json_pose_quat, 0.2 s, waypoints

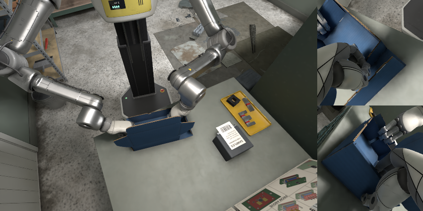R 615 -112 30, 38 16 -91, -2 99 17, 17, tips 16 35 133, 25 68 135, 7 68 134, -12 66 131. L 591 159 73, 12 46 -88, 13 87 47, 0, tips 26 -83 112, 22 -94 113, 5 -91 119, -14 -84 114. Base. Camera 896 -21 766, -51 9 -86, 22 97 -3
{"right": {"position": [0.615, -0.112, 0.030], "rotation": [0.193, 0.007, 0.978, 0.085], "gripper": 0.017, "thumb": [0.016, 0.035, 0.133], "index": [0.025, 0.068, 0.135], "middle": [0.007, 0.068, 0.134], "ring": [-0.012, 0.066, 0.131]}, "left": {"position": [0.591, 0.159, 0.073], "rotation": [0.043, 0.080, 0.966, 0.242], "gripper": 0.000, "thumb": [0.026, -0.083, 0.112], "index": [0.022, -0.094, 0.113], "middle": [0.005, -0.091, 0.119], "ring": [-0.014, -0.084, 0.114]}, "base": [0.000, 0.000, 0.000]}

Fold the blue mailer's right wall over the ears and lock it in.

{"right": {"position": [0.617, -0.115, 0.023], "rotation": [0.190, 0.017, 0.975, 0.115], "gripper": 0.001, "thumb": [0.019, 0.063, 0.121], "index": [0.023, 0.052, 0.129], "middle": [0.006, 0.061, 0.132], "ring": [-0.012, 0.060, 0.129]}, "left": {"position": [0.591, 0.162, 0.065], "rotation": [0.037, 0.080, 0.962, 0.257], "thumb": [0.027, -0.086, 0.109], "index": [0.025, -0.088, 0.113], "ring": [-0.016, -0.087, 0.116]}}
